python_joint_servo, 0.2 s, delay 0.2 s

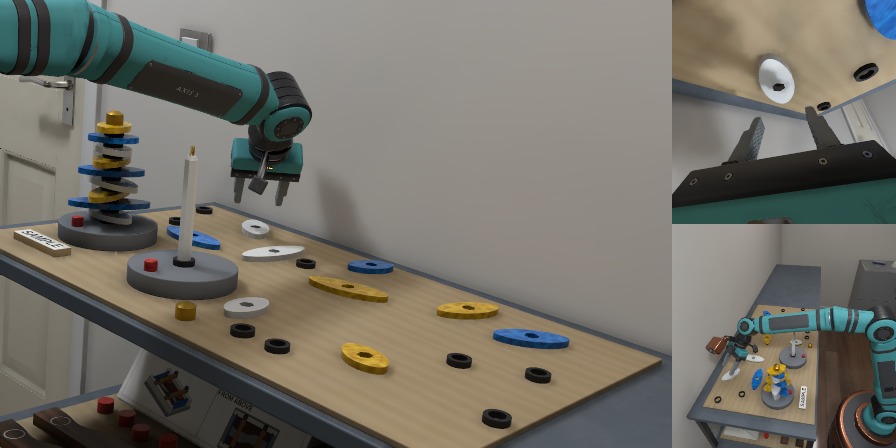R joints -14 16 88 38 56 -69, 846 316 71, 25 59 -76, -92 39 0, 58. Base. Camera 61 -1079 417, 55 80 -23, 84 -54 11
arm.servo_j([-0.247, 0.275, 1.532, 0.669, 0.977, -1.207])
arm.gripper.move(0.058)
base.move(0.000, 0.000, 0.000)

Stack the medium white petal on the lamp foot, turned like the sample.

arm.servo_j([-0.247, 0.282, 1.576, 0.688, 0.939, -1.243])
